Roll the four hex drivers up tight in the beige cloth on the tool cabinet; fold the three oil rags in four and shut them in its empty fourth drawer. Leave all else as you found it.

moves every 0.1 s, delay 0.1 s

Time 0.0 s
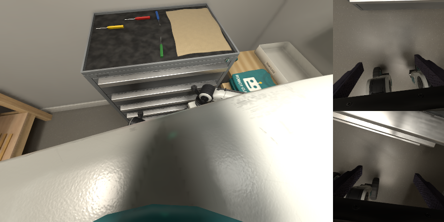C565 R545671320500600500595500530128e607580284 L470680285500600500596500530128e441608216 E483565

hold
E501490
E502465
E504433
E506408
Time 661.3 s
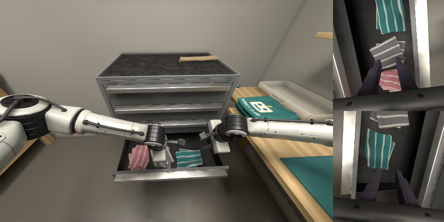C540 R548628334491593537495463593035e619544278 L492633327507593535506535406036e418543294 E497540

L468503499497500501500e476493492
L469504500497499501500
L470504500497499501503
L470505500497500501500
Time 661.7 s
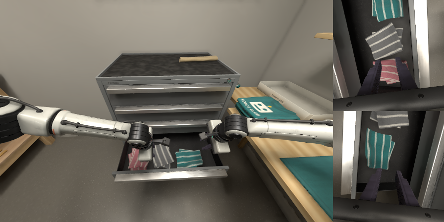C540 R548628334491593537495463593035e619545278 L479635326506595531506531405036e407541290 E497540

L471506501497500501500
L472507501497499501500
L473507501497499500500
L473510501497500500500
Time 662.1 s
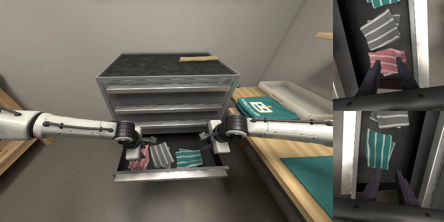C540 R548628334491593537495463593035e619545278 L466638327505596527507527404039e399542285 E497540

L473513502496500501500
L474516502496500501500e490502493
Re500497500 L475518502497500501500e491504494
L475520503497500501500e494506495
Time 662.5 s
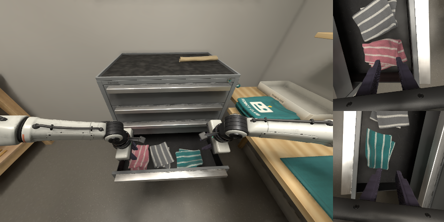C540 R548628334491593537495463593035e619544278 L455644327504597522506522403039e394543281 E497540

L477521503496500500500
L483516502
L490510501499499500500
L496504501
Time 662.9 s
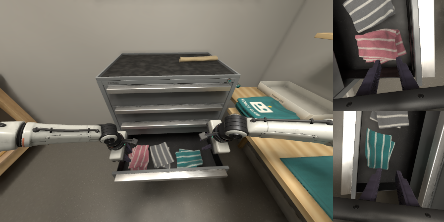C540 R548628334491593537495463593035e619544278 L447651328504598518506518402039e392546279 E497540

L499501501
hold
hold
L499504500498501501500
L497510500497501501500
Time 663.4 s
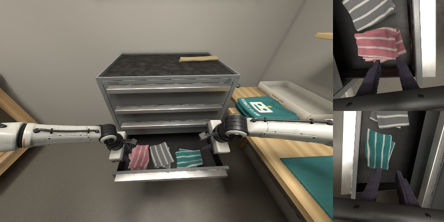C540 R548628334491593537495463593035e619544278 L447652328504598518507517402039e392547280 E497540

L495519498494500501500
L494526498491500501496
L494527498490500501500
L494525497490500501493
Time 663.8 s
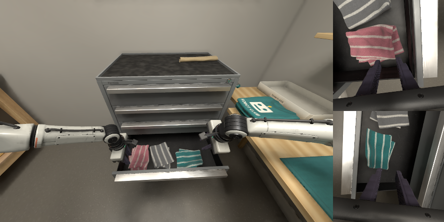C540 R548628334491593537495463593035e619544278 L444661328502600507506507400039e397553282 E497540

L494523497490500501500
L496521498491500501500
L498518498493500501500
L499516499495500501500
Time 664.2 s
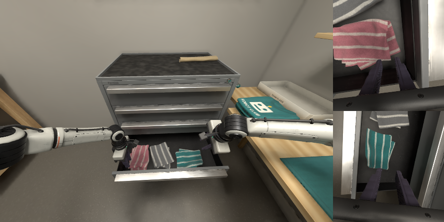C540 R548628334491593537495463593035e619544278 L442671327501600492506492401032e404561285 E497540

L499515500
L499514500499500500500e509507502
L499513500499500500500
L500511501
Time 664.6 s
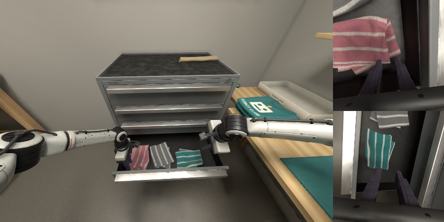C540 R548628334491593537495463593035e619544278 L442677326501599488506488401032e408564285 E497540

L500510500499500500500
L500508500
L500505500
L500503500500500500500
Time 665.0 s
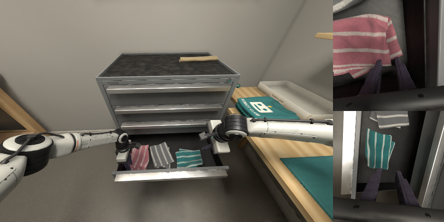C540 R548628334491593537495463593035e619544278 L442682326501599486506486401032e411568285 E497540

hold
hold
L500500500500500500495
hold
hold
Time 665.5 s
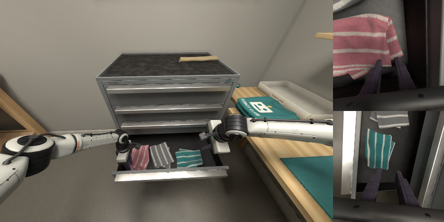C540 R548628334491593537495463593035e619544278 L442682326501599486506486401032e412568285 E497540

hold
L500500500500500500496
hold
L500500502500500500496
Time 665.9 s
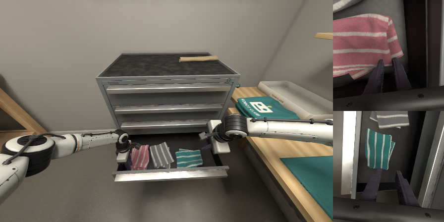C540 R548628334491593537495463593035e619544278 L442682326501599486506486401023e412568285 E497540

hold
L500500502500500500496
L499500502
L500500502500500500495
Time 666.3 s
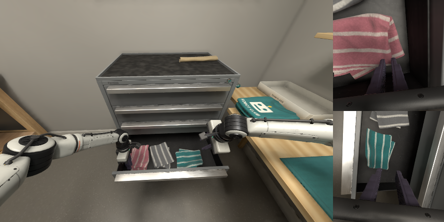C540 R548628334491593537495463593035e619544278 L442682327501599486506486401015e412569285 E497540

L500500502
L500500502
L500501502500500500497
L500501502
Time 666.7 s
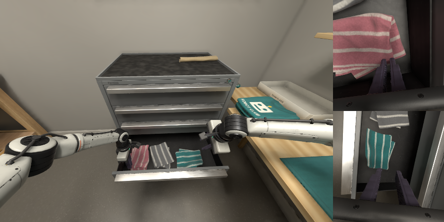C540 R548628334491593537495463593035e619544278 L442682328501599486506486401002e413569286 E497540

L500500502500500500497
L500500502
L500500501
hold
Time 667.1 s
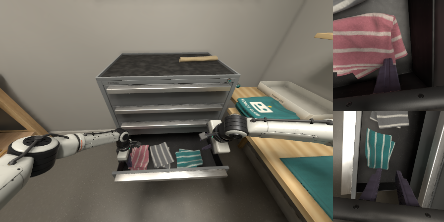C540 R548628334491593537495463593035e619544278 L442682329501599486506486401000e414569286 E497540

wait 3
L499499500
L498498499
L497498498499500500500
L496498497498500500500
L496498497
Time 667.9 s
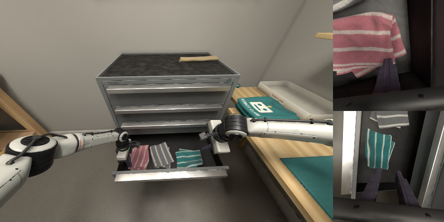C540 R548628334491593537495463593035e619544278 L441682328501599485506485401000e413569286 E497540

L497499497
L498501498499500500500
L499503498
L500504498
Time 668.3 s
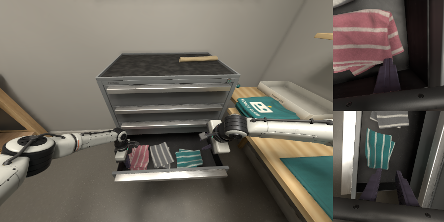C540 R548628334491593537495463593035e619544278 L439682327501599483506483402000e412569285 E497540

L499504499
L499504500499500500500
hold
L500501499
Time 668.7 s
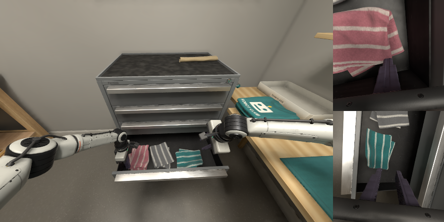C540 R548628334491593537495463593035e619544278 L439683327501598483506482402000e413570285 E497540

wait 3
L500501500
hold
L500501499
L500502499
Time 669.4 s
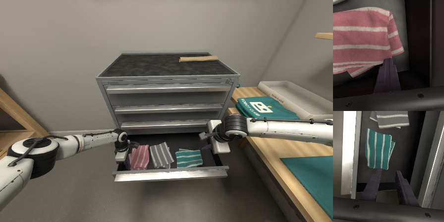C540 R548628334491593537495463593035e619544278 L439684327501598483506483402000e413571285 E497540

L500502499
hold
L500502498
L500502497
L500502496
L500502494
